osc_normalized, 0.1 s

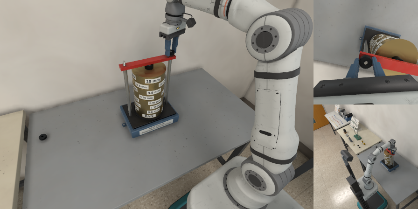R 604 -1 1149, 0 0 -100, -23 97 0, 33. Base. Camera 68 422 1489, 59 -40 -70, -53 -85 3

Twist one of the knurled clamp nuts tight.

[0.000, 0.000, 0.000, 0.000, 0.000, 0.000, 0.22, 0.000, 0.000, 0.000]
